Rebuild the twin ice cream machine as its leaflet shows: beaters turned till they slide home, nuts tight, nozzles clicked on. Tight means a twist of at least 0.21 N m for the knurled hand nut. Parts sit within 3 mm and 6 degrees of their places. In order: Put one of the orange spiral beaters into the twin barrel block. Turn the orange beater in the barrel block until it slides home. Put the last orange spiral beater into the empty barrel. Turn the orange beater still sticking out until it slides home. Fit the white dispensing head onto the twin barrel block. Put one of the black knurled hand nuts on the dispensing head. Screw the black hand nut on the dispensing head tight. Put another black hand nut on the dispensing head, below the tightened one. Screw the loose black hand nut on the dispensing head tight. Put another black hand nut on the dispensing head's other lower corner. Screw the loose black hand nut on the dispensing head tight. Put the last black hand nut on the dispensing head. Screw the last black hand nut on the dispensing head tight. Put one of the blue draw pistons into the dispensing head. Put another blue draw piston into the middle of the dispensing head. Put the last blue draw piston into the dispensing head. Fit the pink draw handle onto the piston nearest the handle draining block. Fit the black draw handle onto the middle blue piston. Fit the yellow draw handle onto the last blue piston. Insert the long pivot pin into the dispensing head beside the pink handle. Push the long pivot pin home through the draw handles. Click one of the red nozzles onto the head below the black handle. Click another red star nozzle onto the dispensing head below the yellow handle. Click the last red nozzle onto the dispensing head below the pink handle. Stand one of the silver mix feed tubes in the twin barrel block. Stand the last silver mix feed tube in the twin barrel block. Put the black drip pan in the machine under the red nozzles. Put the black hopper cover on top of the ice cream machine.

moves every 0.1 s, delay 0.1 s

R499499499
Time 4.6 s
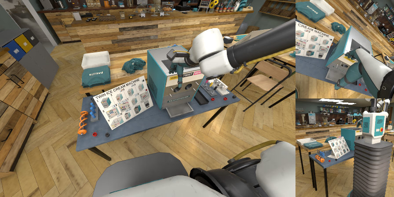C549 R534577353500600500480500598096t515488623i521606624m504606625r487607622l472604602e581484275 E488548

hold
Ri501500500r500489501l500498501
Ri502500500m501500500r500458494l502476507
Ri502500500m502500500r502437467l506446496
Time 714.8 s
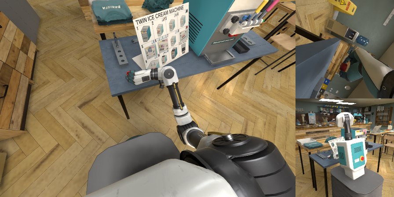C563 R480609345426526562436501423013t515527624i516566625m507545563r490542556l478542551e562622268 E480552

R507470477
R503483487
hold
hold
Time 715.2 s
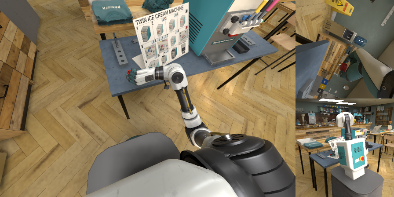C563 R483599338426526562436501423013t515527624i516566625m507545563r490542556l478542551e568621267 E480552

hold
hold
hold
B501497499
B503491497
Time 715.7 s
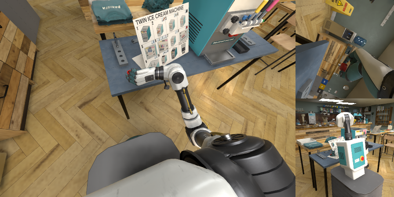C563 R483599338426526562436501423013t515527624i516566625m507545563r490542556l478542551e568621268 E480552

B505484494
B508477491
Rt502511498i500490498r500501500 B510470489
B512465487
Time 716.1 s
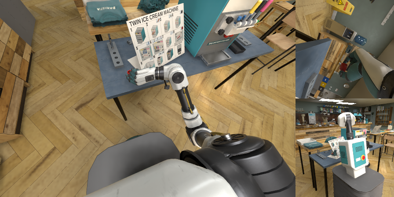C563 R483599338426526562436501423013t515528624i516567625m507545563r490542556l478542551e569620268 E480552

B513459484
B515454482
B517449481
Rt500509497i502488497 B518445479
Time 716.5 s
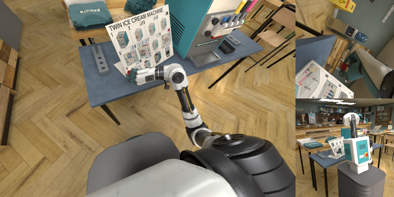C563 R483599338426526562436501423013t516528624i515567625m507545563r490543556l478542551e569620268 E480552

B519441478
B520437477
B521434475
B521433474
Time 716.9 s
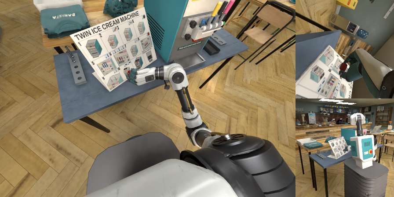C563 R483599338426526562436500423013t516528624i515566625m507545563r490543556l478542551e568620267 E480552

B522431474
B522431474
B522430474
B522430474
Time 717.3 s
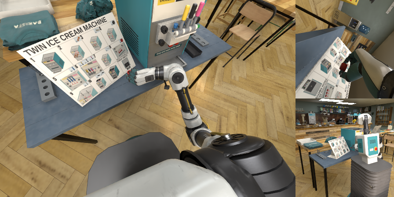C563 R483599338426526562436500423013t516527624i515566625m507545563r490543556l478542551e568620267 E480552

B521432474
B521433475
B520436476
B520439477
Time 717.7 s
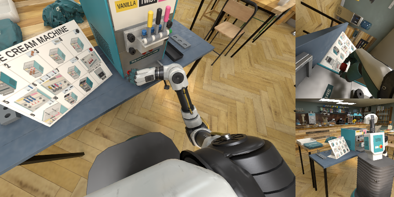C563 R483599338426526562436500423013t516527624i515566625m507545563r490543556l478542551e568621267 E480552

B518444478
B517447480
B515452482
B514457484
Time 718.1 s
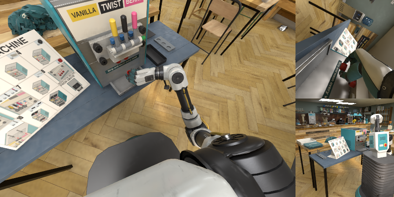C563 R483599338426526562436500423013t516527624i515566625m507545563r490543556l478542551e567621267 E480552

B512464486
Rt499510498 B511469488
B508475491
B506481493
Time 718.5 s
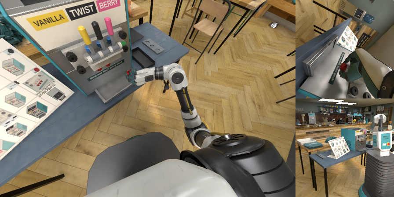C563 R482599337426526562436500423013t515527624i515566625m507545563r490543556l478542551e567621267 E480552

B504488496
hold
hold
hold
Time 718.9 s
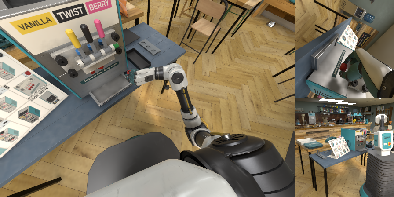C563 R482599338426526562436500423013t515527624i515566625m507545563r490543556l478542551e567621267 E480552

hold
R501499500
hold
hold
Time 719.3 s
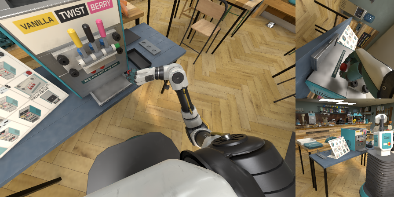C563 R483599338426526562436500423013t515527624i515566625m507545563r490543556l478542551e568620267 E480552

hold
R493497499502496503500
R487495500503492506500
R479494502505486509500
R473493503506482512500
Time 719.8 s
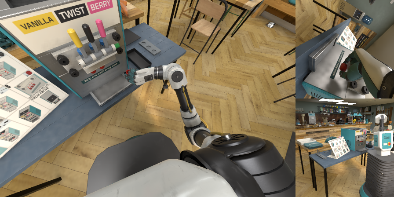C563 R479598338420520557442499419013t515527624i515566625m507545563r490543556l478542551e564621270 E480552

R469492503507480514500
R469491503507481514500
R474491501507484512500
R481493500505488508500
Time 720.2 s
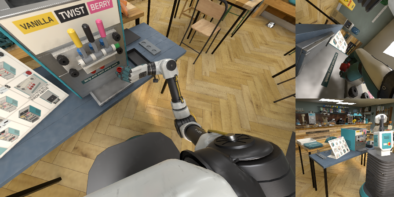C563 R467595339406499535465499406013t515527624i515566625m507545563r490543556l478542551e549620279 E480552

R490495500503493504500t502511497
hold
hold
hold
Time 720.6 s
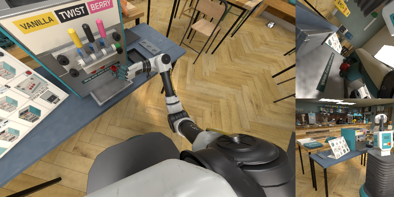C563 R464593339404493527473501404013t515528624i515566625m507545563r490543556l478542551e546619281 E480552

hold
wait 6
R497496500
R494492502499501500500
R490487504t500510498
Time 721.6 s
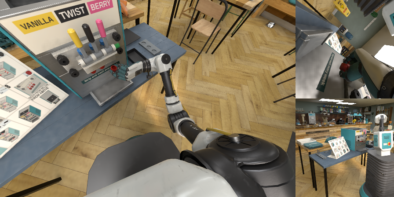C563 R463593339404493527473501404013t516528624i515566625m507545563r490543556l478542551e545618282 E480552

R488485505
R490486504500501500500
R494489502
R498491500
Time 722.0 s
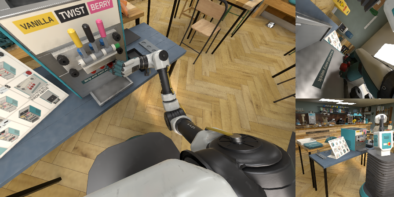C563 R459588341404493528472499404013t515527624i515566625m507545563r490543556l478542551e540617284 E480552

R499493499
R500494499
R501495499
R503495498
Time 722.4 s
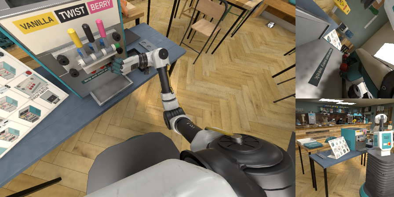C563 R459586341404493529471499404013t515527624i515566625m507545563r490543556l478542551e540617285 E480552

R503496497
R503498497
R502498498
hold
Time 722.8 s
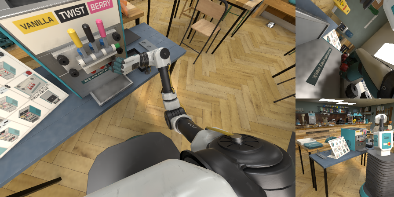C563 R461585341404493529471499404013t515527624i515566625m507545563r490543556l478542551e542617285 E480552

hold
hold
R501498499t502518495i503481494m500500501
Rt503528490i505472489
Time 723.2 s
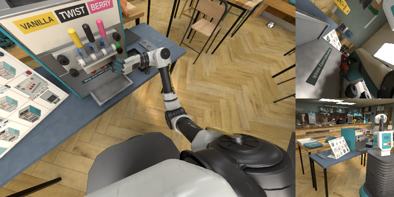C563 R461585341404493529471499404013t515528624i515566625m507545563r490543556l478542551e542617285 E480552

R501497498t503529489i505470487
R501496498t503530489i503470487
R501495498m500500499
R501495498t505530488
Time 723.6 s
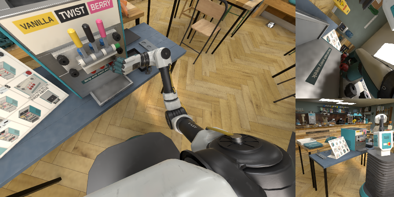C563 R461585341404493529471499404011t514529624i518565625m507545563r490543556l478542551e543617285 E480552

R501495498
R501495498
R501494498
R501493498
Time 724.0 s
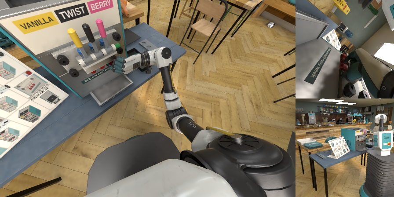C563 R462584341404494529471499404011t516529624i518565625m507545563r490543556l478542551e543616285 E480552

R500492498
R500492498
R500492498
R500491498
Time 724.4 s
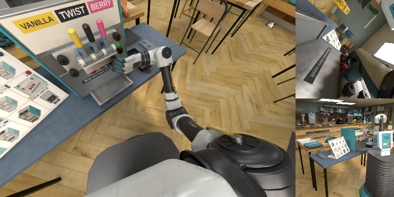C563 R462583340404494529471499404011t518529624i519566626m507545562r490543556l478542551e544616285 E480552

hold
R500492498
hold
Rt500528489
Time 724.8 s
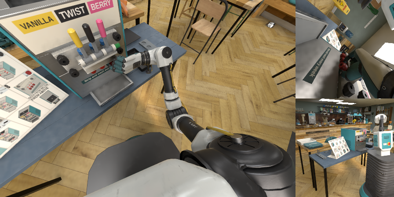C563 R462583340404494529471499404011t519529624i519566626m507545562r490543556l478542551e544616285 E480552

hold
hold
R500492498
R500491498
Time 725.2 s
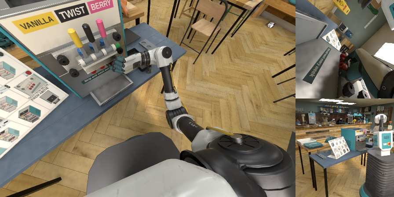C563 R462583340404494529471499404011t520529624i519566626m507545562r490543556l478542551e544616285 E480552

hold
hold
hold
R500490499
hold
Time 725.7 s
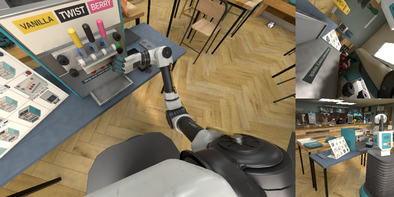C563 R462583340404495529471499404011t521529624i519566626m507545562r490543556l478542551e544616285 E480552

R500490498
hold
hold
R500492499t497526490i501473489
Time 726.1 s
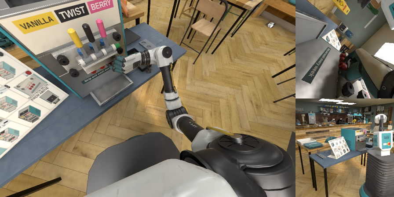C563 R462583340404495529471499404011t522529624i519566626m507545562r490543556l478542551e544616285 E480552

R500494499t496520493i500478492
R500497498t496516495i497483494
R499500498t496513496i495485495
R499501498t497510497i499487496
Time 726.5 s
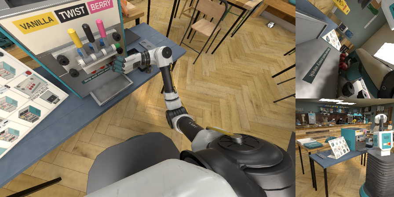C563 R462583340404494529471500404011t520529624i516567626m507545562r490543556l478542551e543616285 E480552

R500503499500500500500t497508498i500489497
R500505499t498507499i501490498
R500506499i501491498
R499506499t500507498i501492498m500500501
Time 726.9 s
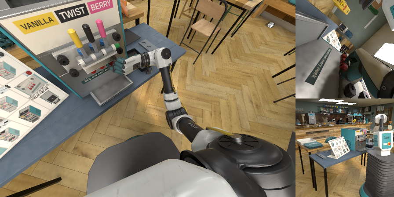C563 R462586341404494529471500404013t517527624i516566626m507545562r490543556l478542551e543617284 E480552

R499506499t500507498
R499506499i500493498m500500502r500500501l501499501
R499506499500500499500
R499504499i501494499r500499501
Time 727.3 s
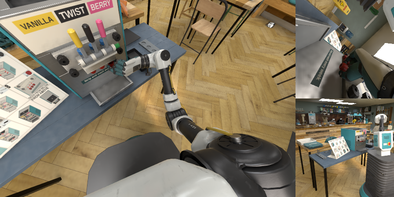C563 R461589341404494529471499404013t517527624i515566625m507545564r490543557l479541552e543617283 E480552

R499503499t500506499r500499501l500500501
Rm500500501
hold
hold
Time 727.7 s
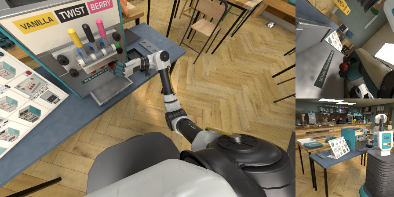C563 R461590341404495529471499404013t517527624i515567626m507545565r490542558l478541553e543618283 E480552

R502502497t501508498i501492498r500500501
R504505495500499501500t501512497i501489497r500501500
R506508493i501488497m500500499r500501499l500500499
R505507494501499501500t501512497m500500498r500501498
R503504496
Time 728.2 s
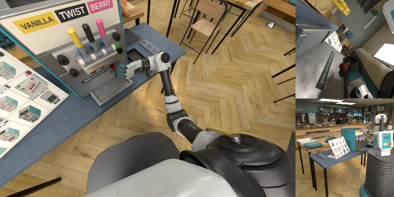C563 R463593339404494528472499404012t517528624i515566625m507545565r490543558l478541552e546619281 E480552

hold
hold
hold
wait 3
R499494500
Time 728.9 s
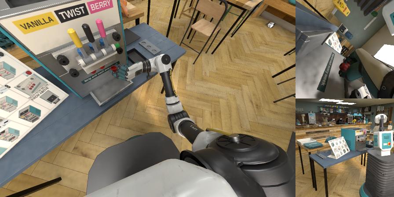C563 R464594339404493527473500404012t518528624i515566625m507545563r490543557l478541552e546619281 E480552

R498490501
R497485502
R497482503
R498484502
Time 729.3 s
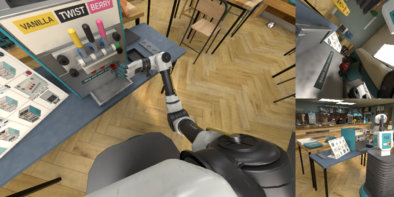C563 R463589340404493527473500404012t518528624i515566625m507545563r490543557l478541552e545618283 E480552

R499489500500501500500
R499493499
R499494499
R498494499
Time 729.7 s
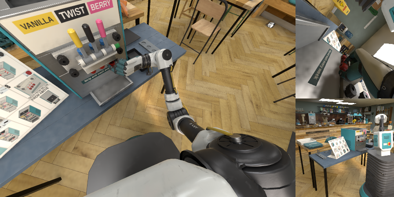C563 R463586340404493528472500404012t518528624i515566625m507545563r490543557l478541552e545617284 E480552

R497495499
R496496500
R496497500
R496497500
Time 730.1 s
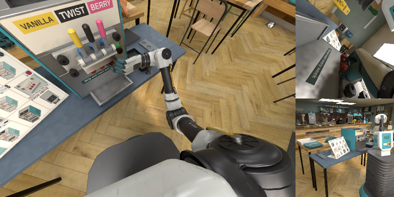C563 R462585341404493528472500404012t518528624i515566625m507545563r490543557l478541552e543617285 E480552

hold
R498497499
hold
hold
Rt500519494i504481494
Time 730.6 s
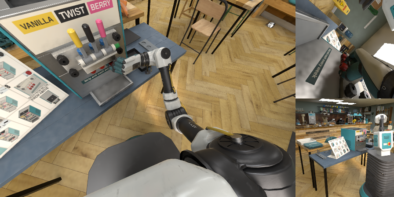C563 R461585341404493528472500404012t518528624i515566625m507545563r490543557l478541552e542617285 E480552

R498497499t501529489i505472488
R498496499t501530488i505470487
R498496499
R499496499t504530488l501501499
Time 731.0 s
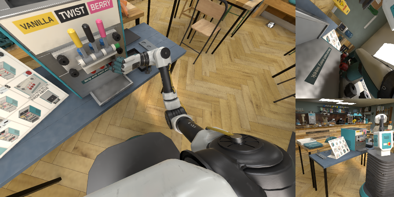C563 R461584341404493528472499404010t516529624i517565625m507545563r490543557l478541552e542616285 E480552

R499495499r500500499
R499494499
R499494499
R499494499
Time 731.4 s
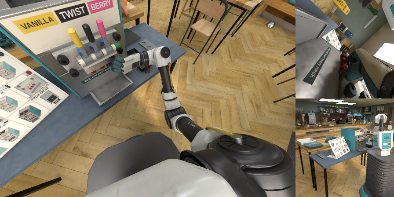C563 R460583341404493528472499404010t520530624i515565625m507545563r490543556l478542551e542616285 E480552

R500494500
R500493499t499529488i505471488
R500493499
R500493499
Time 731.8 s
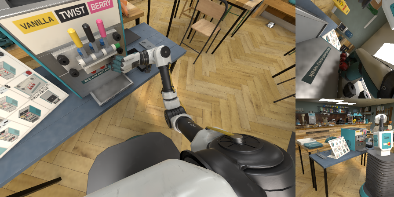C563 R460583341404494528472500404010t521530624i515565625m507545563r490543556l478542551e542616285 E480552

R501493499
Rt497528489
hold
hold
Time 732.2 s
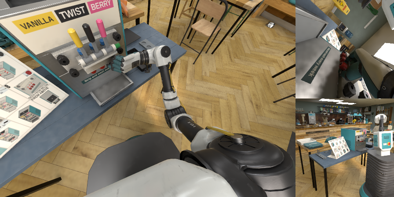C563 R461582341404494528472500404010t521530624i515565625m507545563r490543556l478542551e542616285 E480552

R500492499
R500491499
hold
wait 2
R500493499t497522493i504476492m500500499
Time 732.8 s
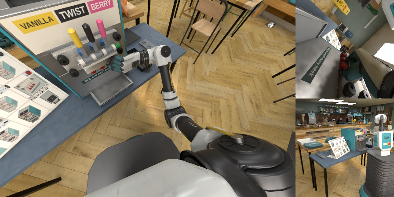C563 R461582341404494528472500404010t521530624i515566625m507545563r490543556l478542551e542616285 E480552

R500494499t496517495i503481494
R500497499t496513496i502485495
R500501498t496511497i501487496
R500503499t497509498i501489497
